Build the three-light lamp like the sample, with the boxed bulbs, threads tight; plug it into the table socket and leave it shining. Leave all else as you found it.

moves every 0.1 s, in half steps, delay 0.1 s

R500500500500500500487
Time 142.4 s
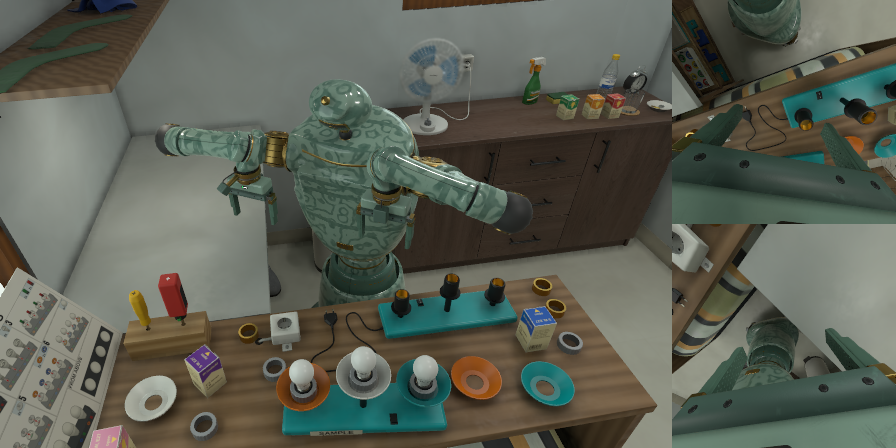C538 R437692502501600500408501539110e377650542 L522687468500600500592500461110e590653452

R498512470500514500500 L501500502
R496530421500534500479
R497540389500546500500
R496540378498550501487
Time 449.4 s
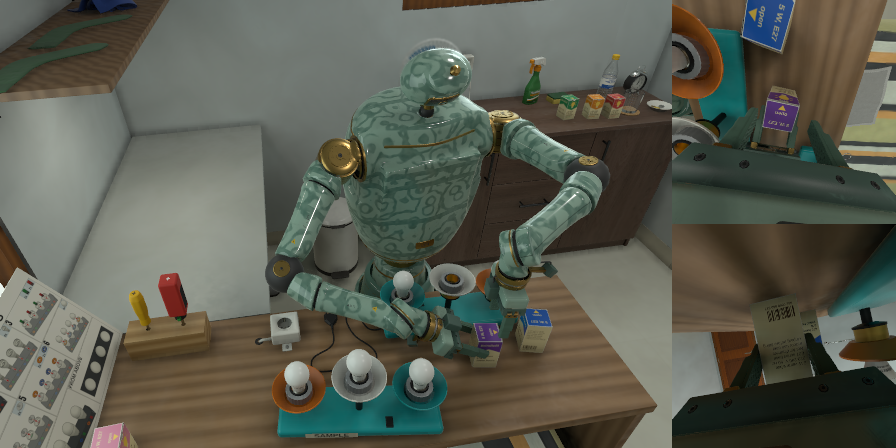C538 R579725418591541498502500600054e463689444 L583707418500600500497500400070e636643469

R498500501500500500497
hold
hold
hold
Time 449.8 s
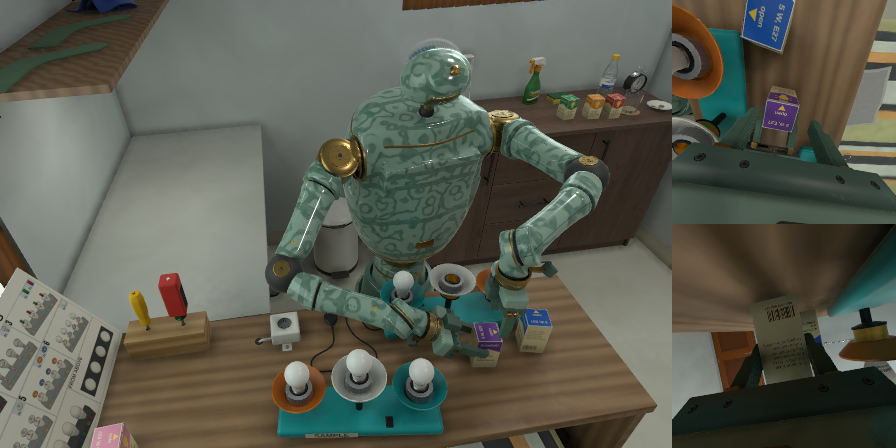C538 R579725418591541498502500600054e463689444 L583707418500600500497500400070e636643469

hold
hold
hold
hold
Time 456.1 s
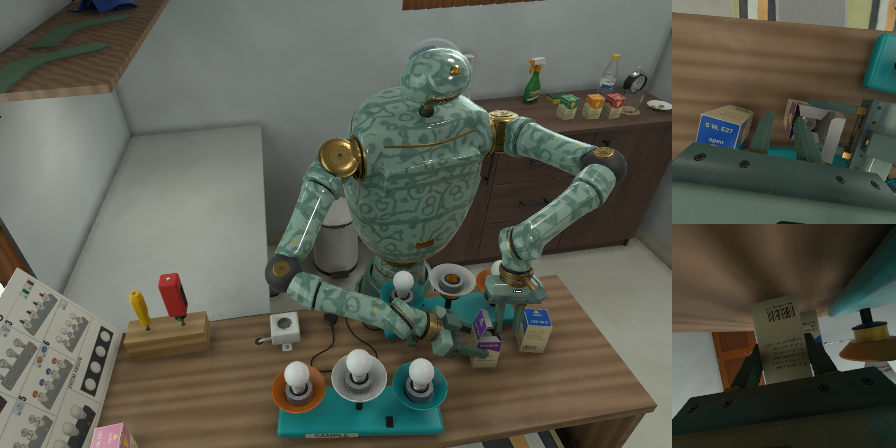C538 R579726418591541498502500600054e463689444 L588715419499597475400500503028e646641474

L458482501
L458482501
L472500503
L489522501
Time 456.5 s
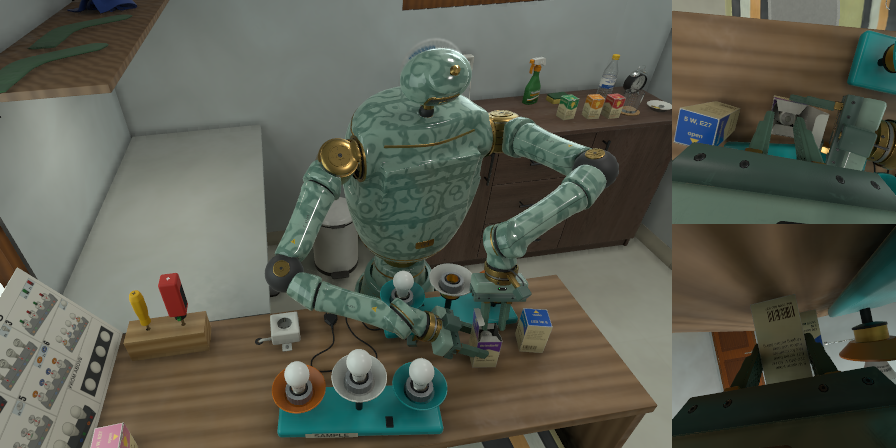C538 R579725418591541498502500600054e463689444 L580712419499597475400500503028e640640471

L500522500
hold
L500500500
hold
hold
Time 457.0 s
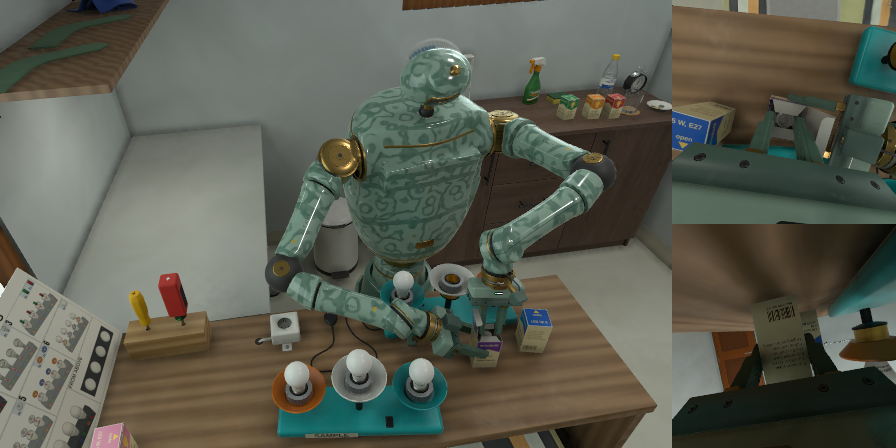C538 R579726418591541498502500600054e463689444 L580716419499597475400499503028e640642471

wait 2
L496498502499498498500
L494498501
L494500501497500499500
L498506501
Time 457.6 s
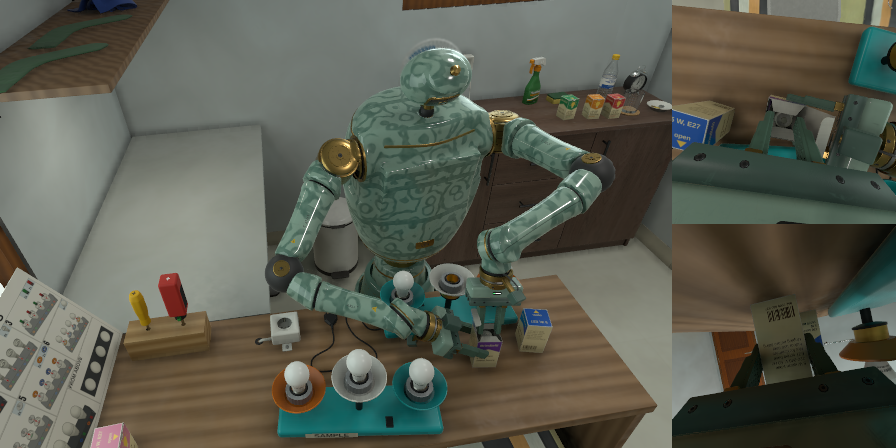C538 R579726418591541498502500600054e463689444 L579715419500597474400500502028e639642471

L500510500
L500510500
L498508505502500499500
L500506509504500500500
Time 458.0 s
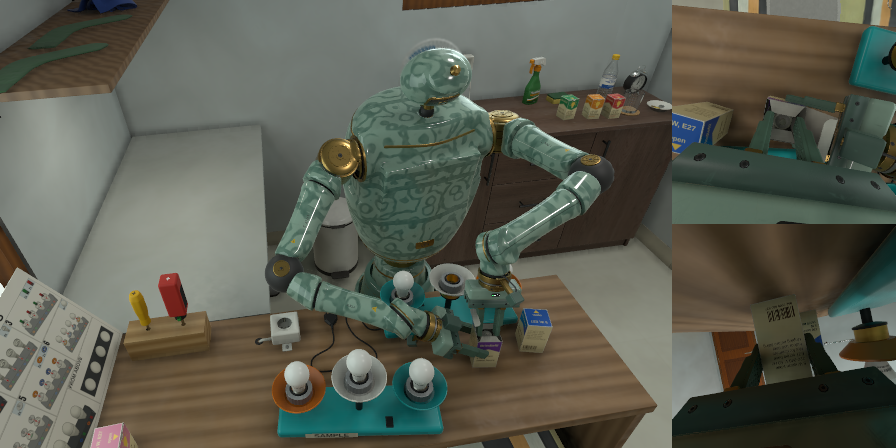C538 R579726418591541498502500600054e463689444 L579717418500596473400500502028e638642470

L500506509515500499500
L499508507527500500500
L497508504531500500500
L497510504530500501500
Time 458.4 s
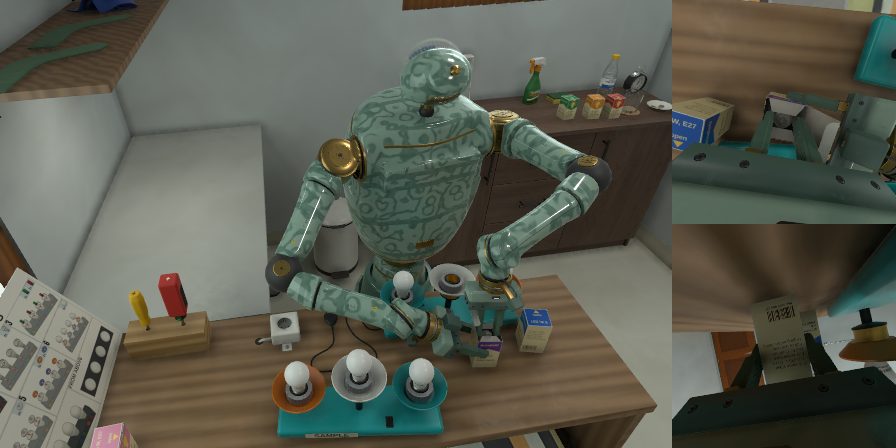C538 R579726418591541498502500600054e463689445 L579718419501599486400501502028e634643469

L497510504522500500500
L498512501
L497512499
L499512498
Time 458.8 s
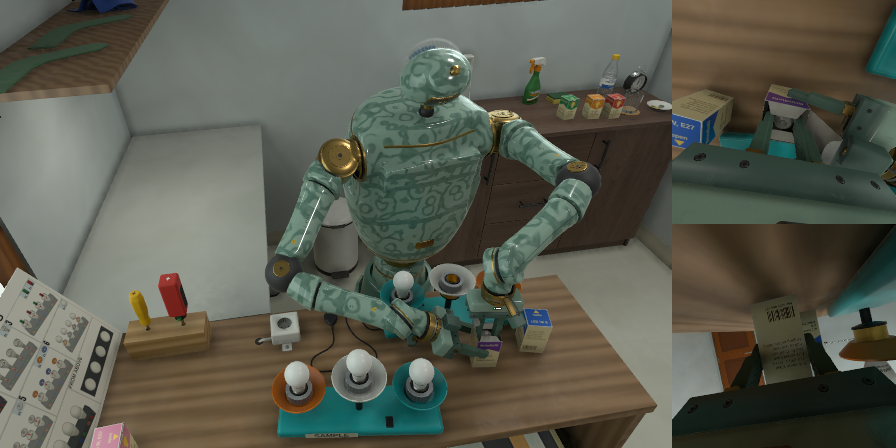C538 R579726418591541498502500600054e463689445 L579720420501600499400501502028e631645467

L500510500
L500506500
hold
hold
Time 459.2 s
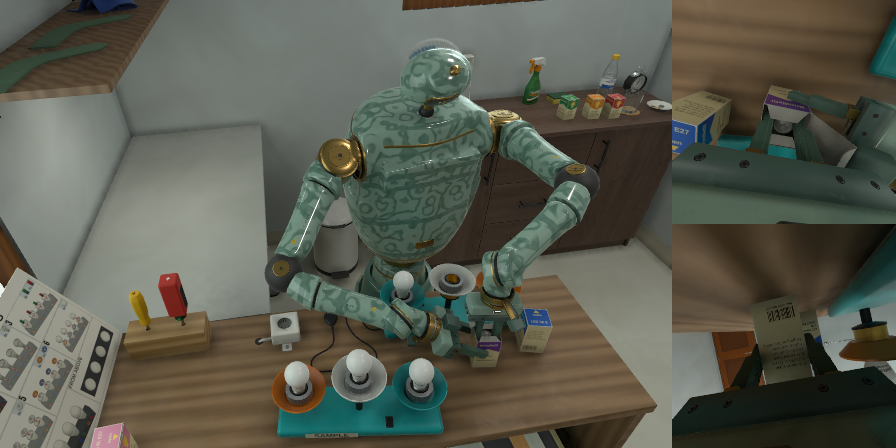C538 R579726418591541498502500600054e463689445 L579722419501600499400501502028e630646467

L500500500500500500493
hold
hold
hold
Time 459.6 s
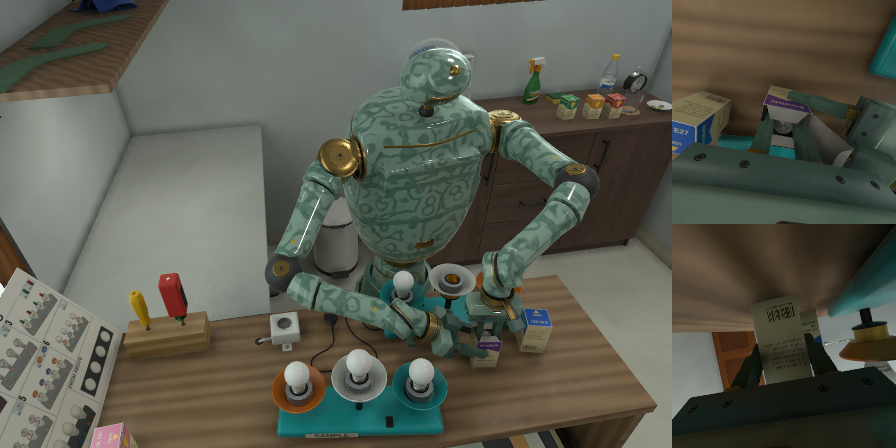C538 R579726418591541498502500600054e463689444 L579722419501600500400501502026e630646467

L500500500500500500494
hold
hold
L498456501
L500414500
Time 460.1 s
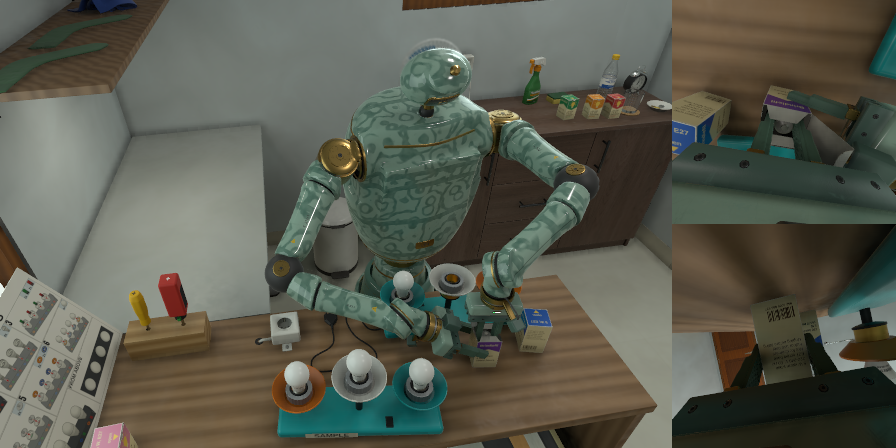C538 R579726418591541498502500600054e463689444 L578719419501600499400501502026e631644467

L504398503
L508400503
L512400501
L510404502
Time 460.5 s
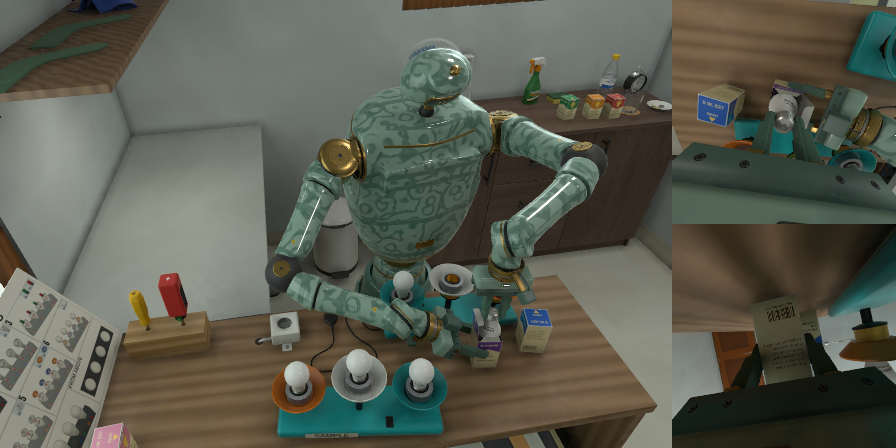C538 R579726418591541498502500600054e463689444 L580697419501600499400501502026e632631470

L487418502
L459436503
L434468502
L429500502
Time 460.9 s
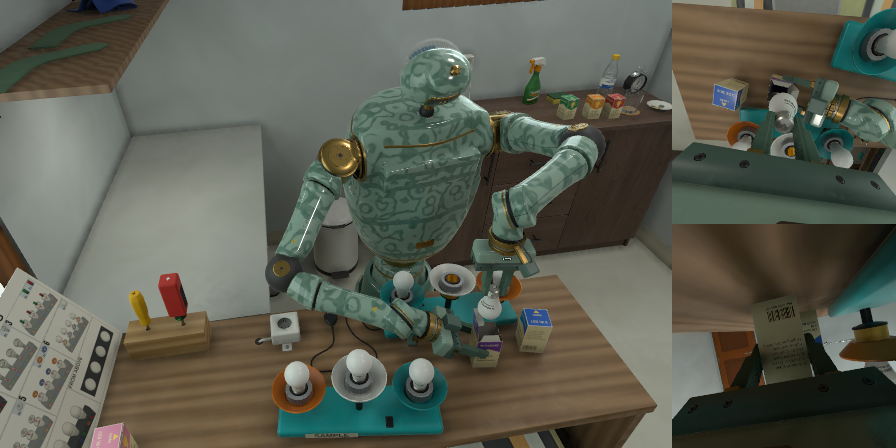C538 R579726418591541498502500600054e463689444 L573683419501600500400501502026e625623470

L463518503
L505522502
L538516499
L549508500
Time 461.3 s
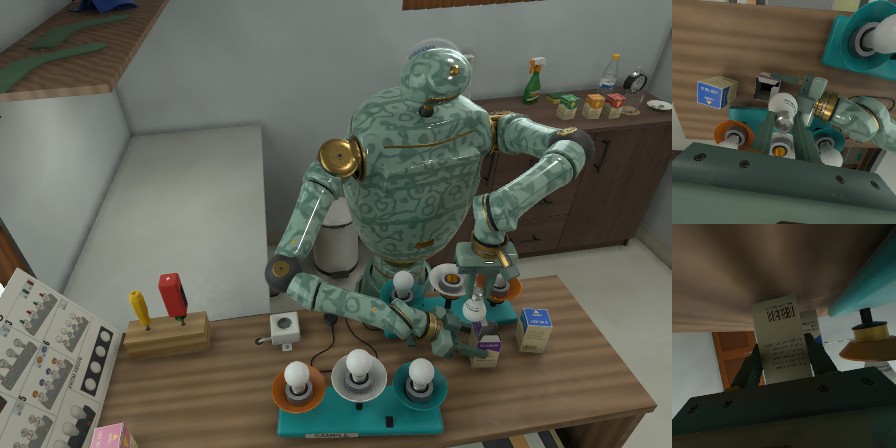C538 R579726418591541498502500600054e463689445 L571687419501600500400501502026e624626470

L547508501
L543512501
L534514501
L529514499
